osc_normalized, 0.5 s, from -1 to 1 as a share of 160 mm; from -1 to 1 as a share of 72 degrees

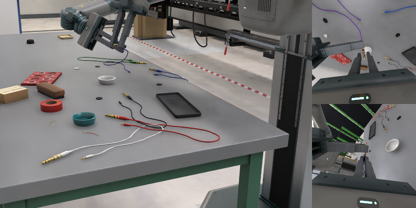R 545 -216 104, -50 81 -32, 49 -4 -87, 7. L 569 -184 126, 40 16 -90, -60 79 -13, 22. Base. Camera 1033 1187 387, -39 -87 -32, -91 40 1

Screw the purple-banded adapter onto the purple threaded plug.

[0.000, 0.000, 0.000, 0.000, 0.000, 0.000, 1.00, 0.002, 0.002, -0.010, -0.224, 0.306, -0.049, 0.65, 0.000, 0.000, 0.000]
